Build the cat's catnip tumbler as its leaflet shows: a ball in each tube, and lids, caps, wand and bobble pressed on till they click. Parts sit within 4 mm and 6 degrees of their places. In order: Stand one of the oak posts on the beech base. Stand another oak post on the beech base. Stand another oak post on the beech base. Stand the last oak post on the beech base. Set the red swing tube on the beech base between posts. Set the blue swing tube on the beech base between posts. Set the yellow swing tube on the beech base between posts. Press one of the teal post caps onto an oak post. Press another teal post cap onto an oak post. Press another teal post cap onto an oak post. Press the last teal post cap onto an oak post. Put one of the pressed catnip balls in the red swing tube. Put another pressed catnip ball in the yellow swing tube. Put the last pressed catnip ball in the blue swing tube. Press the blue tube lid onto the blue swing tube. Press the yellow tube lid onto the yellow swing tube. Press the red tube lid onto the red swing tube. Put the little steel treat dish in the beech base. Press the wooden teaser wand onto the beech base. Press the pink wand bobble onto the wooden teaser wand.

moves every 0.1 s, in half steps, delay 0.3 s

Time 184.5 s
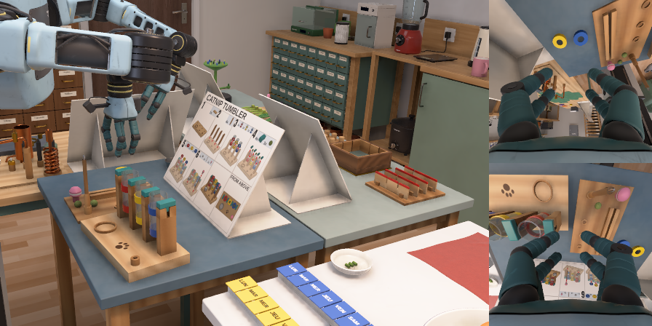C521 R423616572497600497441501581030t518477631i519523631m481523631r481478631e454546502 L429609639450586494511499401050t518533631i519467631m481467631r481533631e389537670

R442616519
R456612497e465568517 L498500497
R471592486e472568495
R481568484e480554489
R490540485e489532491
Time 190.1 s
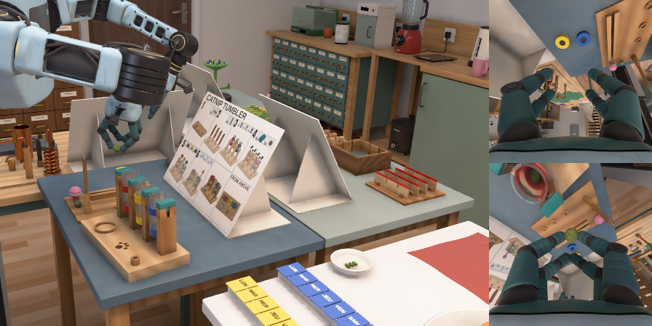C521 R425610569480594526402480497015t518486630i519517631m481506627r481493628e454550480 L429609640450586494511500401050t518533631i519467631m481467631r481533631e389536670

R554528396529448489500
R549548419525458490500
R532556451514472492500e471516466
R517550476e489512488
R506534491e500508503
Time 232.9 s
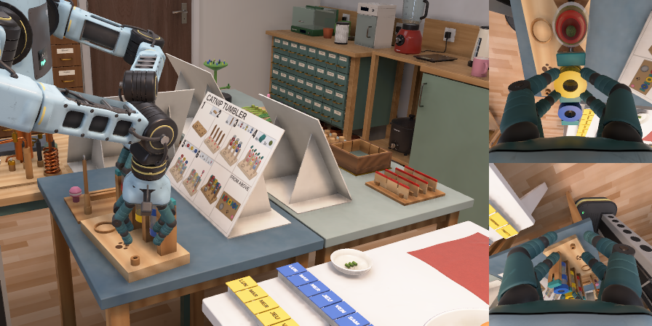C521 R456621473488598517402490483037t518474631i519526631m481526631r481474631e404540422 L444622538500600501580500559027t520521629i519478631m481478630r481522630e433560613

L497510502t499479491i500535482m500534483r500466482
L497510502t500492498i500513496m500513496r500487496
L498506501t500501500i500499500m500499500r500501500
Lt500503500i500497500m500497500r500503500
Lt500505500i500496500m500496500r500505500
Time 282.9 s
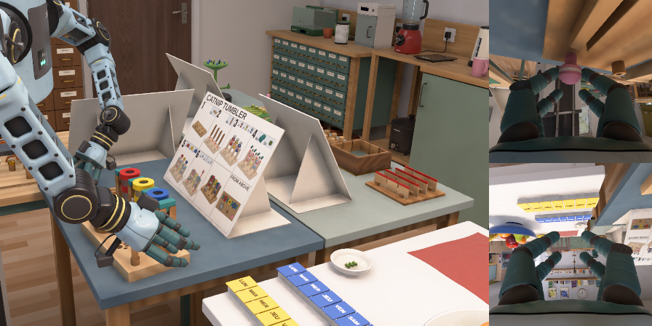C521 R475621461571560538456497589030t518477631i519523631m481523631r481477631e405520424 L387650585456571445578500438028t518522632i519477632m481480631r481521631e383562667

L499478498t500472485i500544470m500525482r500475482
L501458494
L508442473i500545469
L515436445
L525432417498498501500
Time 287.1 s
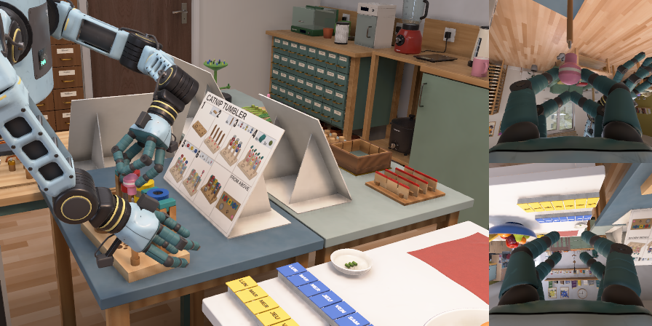C521 R475621461571560538456497589030t518477631i519523631m481523631r481477631e405520424 L444604500461571441583500445024t519519629i519479631m481495624r481505625e433562602

L500518503505500504500
L497520502503500500500
L497520502
L497518502t500474488i500545467
L498518501
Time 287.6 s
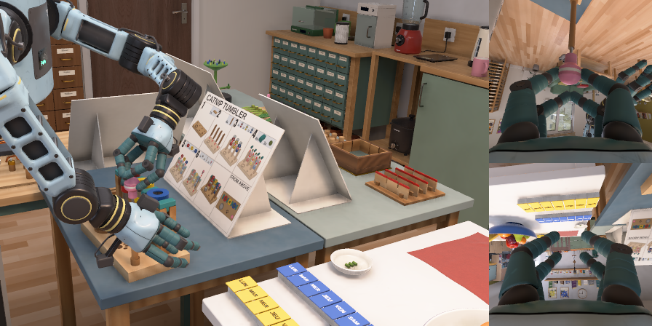C521 R475621460571560538456497590030t518477631i519523631m481523631r481477631e405520424 L444607501458571444583505445024t519519629i519479631m481495624r481505625e432562601

L498516501
L497516502
hold
hold
hold
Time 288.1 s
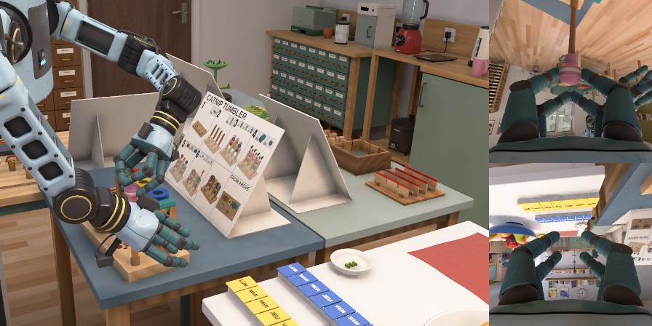C521 R475621461571560538455497589030t518477631i519523631m481523631r481477631e405520424 L444610501458572444583505445024t518520629i519479631m481495624r481505625e432563600

Lt500471485i500543471
hold
hold
hold
L498506501
L498500501
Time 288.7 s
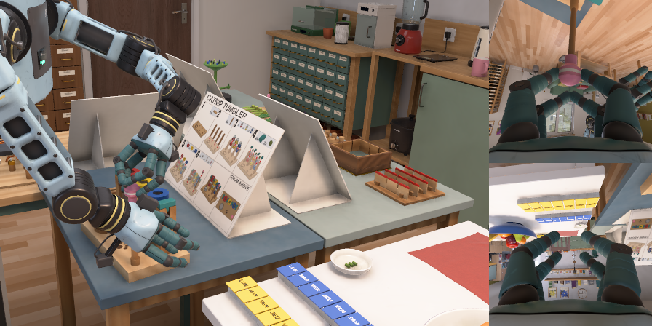C521 R475621461571560538456497589030t518477631i519523631m481523631r481477631e405520424 L444611501459572444583505445024t518519629i519479630m481495624r481505625e432563600

L497494502
L497490502
hold
hold
hold
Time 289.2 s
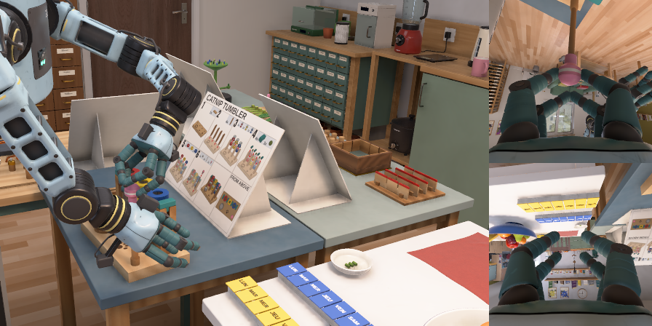C521 R475621460571560538456497589030t518477631i519523631m481523631r481477631e405520424 L444610501459572444583505445024t518519629i519479631m481495624r481505625e432563600

hold
hold
hold
hold
L497498502
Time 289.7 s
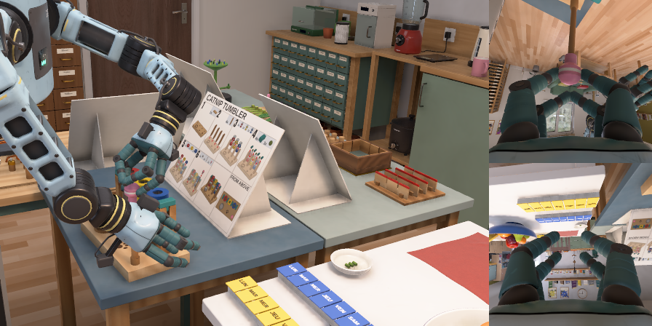C521 R475621461571560538456497589030t518477631i519523631m481523631r481477631e405520424 L444610501458572444583505445024t518519629i519479631m481495624r481505625e432563600

L497500502t500479490i500536480m500519487r500481487
Lt500492498i500514496m500507497r500493497
Lt500501500i500499500m500499500r500501500
L498498504t500503500i500497500m500497500r500503500
Lt500504500i500495500m500495500r500504500
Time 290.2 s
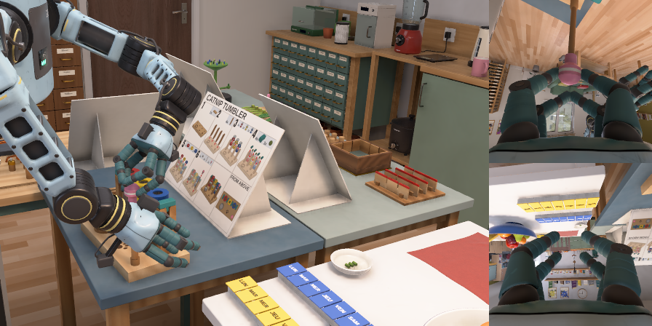C521 R475621461571560538456497589030t518477631i519523631m481523631r481477631e405520424 L444610501458572444583505445025t518520629i519479631m481495624r481505625e432563600

Lt500510501i500492500m500484504r500516504
Lt500510501m500482505r500518505
Lt500505501i500496500m500483505r500517504
Li500499500m500489503r500511503
Lm500493501r500507501
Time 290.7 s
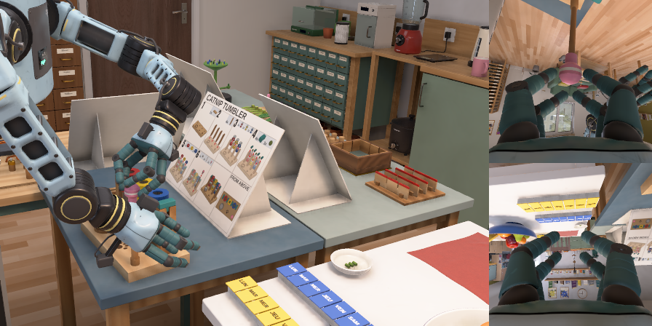C521 R475621461571560538456497589030t518477631i519523631m481523631r481477631e405520424 L444610501459572444583505445039t518527630i519472631m481486627r481514627e432563600

L500496503m500496501r500504501
L505476511
L512454524
L520428535
L527414545
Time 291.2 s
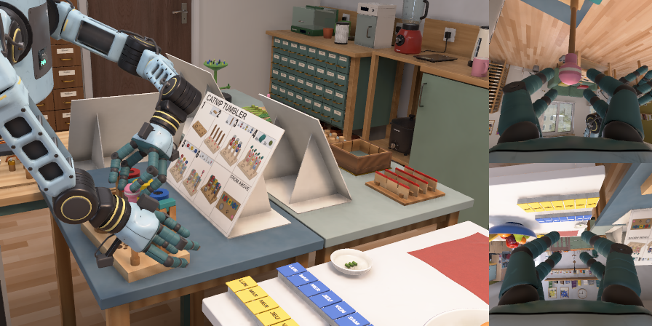C521 R475621461571560538456497589030t518477631i519523631m481523631r481477631e405520424 L444610501459572444583505445045t518530631i519470631m481471631r481529631e432563600

L534420552
L536434555t500503500i500497500m500497500r500504500
L532454549
L524468537r500503500
L513480522i500499500
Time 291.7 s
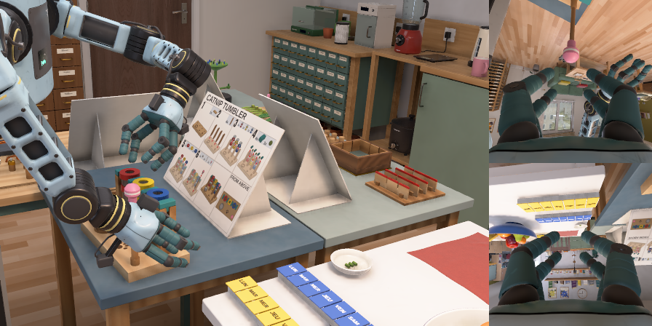C521 R475621461571560538455497589030t518477631i519523631m481523631r481477631e405520424 L450596509459572444583505445045t518530631i519470631m481470631r481530631e434557606

hold
hold
hold
hold
hold
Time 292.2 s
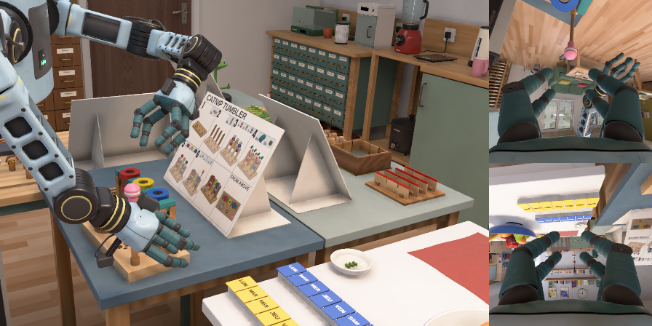C521 R475621461571560538456497589030t518477631i519523631m481523631r481477631e405520424 L454590515459572444583505445050t518533631i519467631m481468631r481533631e435554610

hold
hold
hold
hold
hold
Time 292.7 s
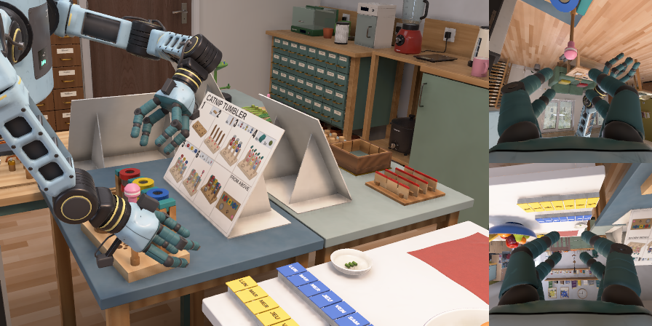C521 R475621461571560538456497589030t518477631i519523631m481523631r481477631e405520424 L454590515459572444583505445050t518533631i519467631m481468631r481533631e435554610

hold
hold
hold
hold
hold
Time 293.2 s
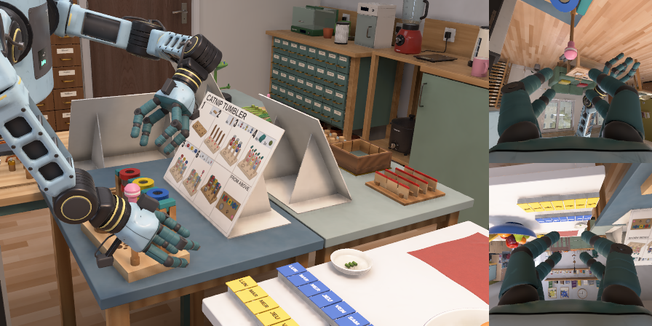C521 R475621461571560538456497589030t518477631i519523631m481523631r481477631e405520424 L454590515459572444583505445050t518533631i519467631m481468631r481533631e435554610

done
